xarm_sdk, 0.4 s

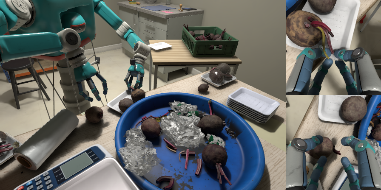R 371 -344 827, 39 -5 -92, 52 -81 26, 50, tips 0 -33 125, 28 0 126, 0 30 125, -28 0 126. L 451 -157 745, -5 -74 -67, -74 -43 52, 9, tips 0 12 120, 14 0 121, 0 -10 120, -14 0 122. Camera 668 -835 1203, -19 80 -57, 97 23 0
right.set_servo_cartesian([371.2, -344.4, 826.6, 164.1, -16.7, 37.5])
right.set_gripper_position(337)
right.move_thumb(0.0, -33.2, 125.2)
right.move_index(27.8, 0.0, 126.0)
right.move_middle(0.0, 30.2, 125.4)
right.move_ring(-27.6, 0.0, 125.8)
left.set_servo_cartesian([451.4, -157.0, 744.7, 142.4, -31.6, -37.8])
left.set_gripper_position(58)
left.move_thumb(0.0, 11.5, 120.3)
left.move_index(13.8, 0.0, 121.4)
left.move_middle(0.0, -10.4, 120.1)
left.move_ring(-13.9, 0.0, 121.9)

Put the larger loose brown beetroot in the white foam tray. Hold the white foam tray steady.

right.set_servo_cartesian([368.2, -351.1, 831.4, 167.1, -20.1, 27.7])
right.set_gripper_position(590)
right.move_thumb(0.0, -49.7, 122.6)
right.move_index(50.9, 0.0, 123.4)
right.move_middle(0.0, 50.6, 123.5)
right.move_ring(-50.0, 0.0, 123.2)
left.set_servo_cartesian([451.3, -156.9, 744.7, 142.4, -31.4, -37.7])
left.set_gripper_position(42)
left.move_thumb(0.0, 11.4, 120.3)
left.move_index(7.8, 0.0, 118.4)
left.move_middle(0.0, -8.9, 119.3)
left.move_ring(-7.4, 0.0, 118.7)
